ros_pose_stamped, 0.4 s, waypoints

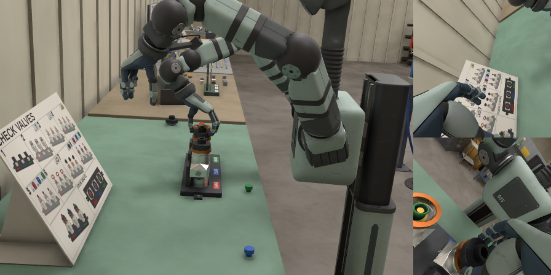R 403 -25 143, 0 -1 -100, -100 -2 0, 48, tips 12 10 104, 18 71 105, 3 72 105, -11 67 103. L 504 348 315, -1 0 -100, -82 57 1, 66, tips 13 0 105, 20 -79 106, 5 -78 106, -8 -34 55. Base. Camera 257 1372 547, 9 -95 -29, -99 -11 5
right_pose: {position: {x: 0.4029, y: -0.0254, z: 0.1429}, orientation: {x: 0.713, y: -0.702, z: 0.002, w: 0.002}}
right_gripper: {position: 0.0483}
right_thumb: {thumb_x: 0.0125, thumb_y: 0.0102, thumb_z: 0.1044}
right_index: {index_x: 0.0175, index_y: 0.0706, index_z: 0.1055}
right_middle: {middle_x: 0.0035, middle_y: 0.0715, middle_z: 0.1053}
right_ring: {ring_x: -0.0107, ring_y: 0.0668, ring_z: 0.1025}
left_pose: {position: {x: 0.5036, y: 0.3483, z: 0.3150}, orientation: {x: 0.466, y: -0.885, z: -0.004, w: 0.004}}
left_gripper: {position: 0.0662}
left_thumb: {thumb_x: 0.0127, thumb_y: 0.0003, thumb_z: 0.1047}
left_index: {index_x: 0.0201, index_y: -0.0787, index_z: 0.1056}
left_middle: {middle_x: 0.0051, middle_y: -0.0782, middle_z: 0.1057}
left_ring: {ring_x: -0.0082, ring_y: -0.0338, ring_z: 0.0553}
base: {forward: 0.0000, left: 0.0000, turn_left: 0.000}

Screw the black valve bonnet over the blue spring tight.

right_pose: {position: {x: 0.4024, y: -0.0248, z: 0.1423}, orientation: {x: 0.642, y: -0.767, z: 0.003, w: 0.000}}
right_gripper: {position: 0.0309}
right_thumb: {thumb_x: 0.0135, thumb_y: 0.0214, thumb_z: 0.1034}
right_index: {index_x: 0.0178, index_y: 0.0627, index_z: 0.1045}
right_middle: {middle_x: 0.0035, middle_y: 0.0665, middle_z: 0.1044}
right_ring: {ring_x: -0.0108, ring_y: 0.0651, ring_z: 0.1025}
left_pose: {position: {x: 0.5035, y: 0.3481, z: 0.3151}, orientation: {x: 0.466, y: -0.885, z: -0.004, w: 0.004}}
left_gripper: {position: 0.0659}
left_thumb: {thumb_x: 0.0128, thumb_y: 0.0001, thumb_z: 0.1048}
left_index: {index_x: 0.0201, index_y: -0.0788, index_z: 0.1056}
left_middle: {middle_x: 0.0051, middle_y: -0.0783, middle_z: 0.1057}
left_ring: {ring_x: -0.0082, ring_y: -0.0336, ring_z: 0.0552}
base: {forward: 0.0001, left: 0.0002, turn_left: -0.001}
